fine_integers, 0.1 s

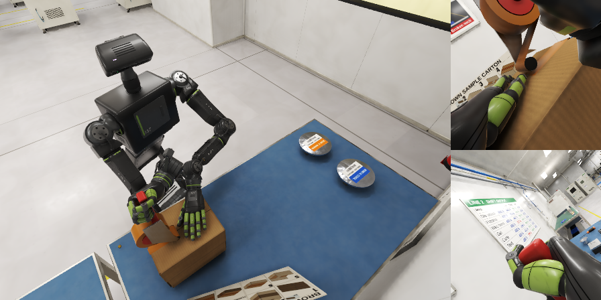R 520 -355 1273, 84 -54 -1, -52 -82 25, 0, tips 53 68 90, 19 33 75, 6 32 76, -8 27 75, -18 27 75. L 476 -195 948, 27 -31 -91, -61 68 -41, 30, tips 55 -104 74, 27 -143 94, 4 -154 101, -17 -145 97, -40 -123 85. Base. Camera 856 -420 1851, -43 51 -75, 79 61 -3
52019,-35480,127257,18825,-2965,17276,0,5258,6814,9032,1925,3326,7505,568,3154,7559,-776,2672,7492,-1828,2724,7546,47602,-19543,94846,-10513,27426,-5867,2979,5538,-10386,7415,2706,-14300,9449,447,-15429,10074,-1734,-14547,9667,-3980,-12287,8535,0,0,0

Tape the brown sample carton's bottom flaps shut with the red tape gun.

51990,-35540,130310,18794,-2921,17251,0,4965,7759,8247,1919,3439,7249,557,3248,7322,-815,2653,7159,-1767,2752,7241,47553,-19382,94146,-10616,27645,-5436,2619,5547,-10374,7420,2703,-14213,9507,542,-14718,10801,-1636,-14231,9980,-3987,-12273,8549,0,0,-3
